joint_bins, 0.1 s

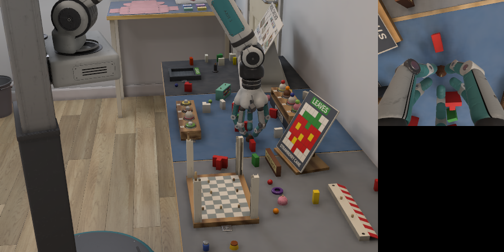R joints 23 49 101 0 30 -125, 550 -209 40, 0 0 -100, -21 98 0, 35, tips 0 -25 146, 24 -7 147, 15 21 147, -15 20 147, -24 -8 147. Torso joints 751. Base. Camera -121 -1567 756, 29 86 -42, 94 -33 -3

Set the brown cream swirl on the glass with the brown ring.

128 131 126 128 127 128 56 128 128 128 128 128 128 128 128 128 128 128 128 128 128 128 128 128 128 128
